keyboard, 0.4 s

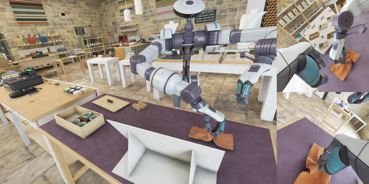R 351 538 618, 1 100 -1, 83 -1 -55, 0, tips 21 45 154, 32 60 154, 5 60 154. L 479 347 614, 0 100 0, 81 0 59, 26, tips 21 -35 153, 30 -80 155, 6 -81 154. Base. Camera 1421, -4 39 92, 99 11 0

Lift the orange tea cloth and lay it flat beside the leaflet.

R> r14
